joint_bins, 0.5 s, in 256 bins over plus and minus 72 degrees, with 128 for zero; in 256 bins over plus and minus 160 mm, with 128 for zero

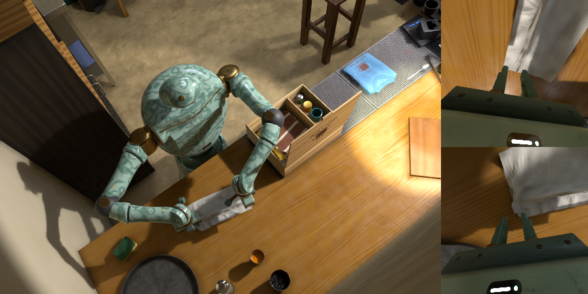R joints 117 63 -111 116 -113 91 -143, 470 -292 54, 1 7 -100, 22 97 7, 28. L joints 113 2 -107 77 -102 87 -57, 532 -42 53, 1 -5 -100, -97 23 -2, 28. Torso joints 217. Base. Camera 1007 -249 1650, -43 16 -89, 60 79 -15

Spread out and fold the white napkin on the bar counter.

130 127 129 151 114 132 155 80 129 124 129 121 127 133 159 72 128 128 128 128
